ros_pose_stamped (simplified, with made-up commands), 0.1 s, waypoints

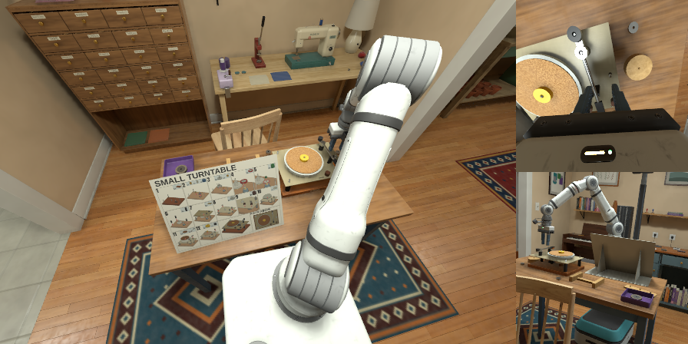R 528 -309 959, 1 0 -100, -11 -99 0, 36. Base. Head -11 51. Camera -3 137 1546, 61 -11 -78, -18 -98 0
pose: {position: {x: 0.5282, y: -0.3087, z: 0.9592}, orientation: {x: 0.999, y: -0.054, z: 0.003, w: 0.002}}
gripper: {position: 0.0358}
base: {forward: 0.0000, left: 0.0000, turn_left: 0.000}
head: {pan: -0.184, tilt: 0.898}

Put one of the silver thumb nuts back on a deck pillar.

pose: {position: {x: 0.5907, y: -0.3760, z: 0.9398}, orientation: {x: 0.954, y: -0.299, z: 0.002, w: 0.002}}
base: {forward: 0.0004, left: -0.0001, turn_left: 0.001}
head: {pan: -0.181, tilt: 0.899}
